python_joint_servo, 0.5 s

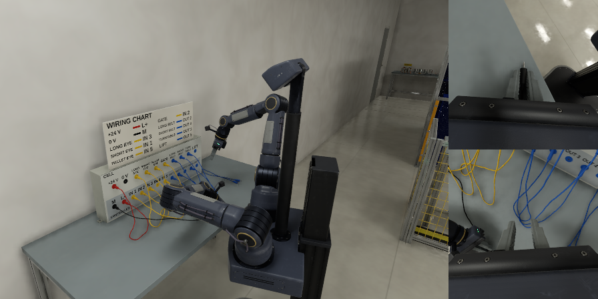R joints 89 1 60 107 -4 47 -42, 406 -407 254, 37 8 -93, 20 -98 -1, 26. L joints -12 91 47 83 -36 42 -73, 262 -260 20, -52 -48 -71, -68 74 0, 11. Torso joints 530. Base. Camera -49 1029 890, 24 -90 -37, -96 -27 2
right.servo_j([1.549, 0.014, 1.049, 1.862, -0.066, 0.818, -0.738])
right.gripper.move(0.026)
left.servo_j([-0.207, 1.585, 0.819, 1.454, -0.636, 0.741, -1.280])
left.gripper.move(0.011)
torso.move(0.530)
base.move(0.000, 0.000, 0.000)

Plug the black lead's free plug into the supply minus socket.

right.servo_j([1.549, 0.014, 1.049, 1.864, -0.065, 0.816, -0.739])
left.servo_j([-0.246, 1.246, 0.786, 1.639, -0.625, 0.669, -0.929])
left.gripper.move(0.000)
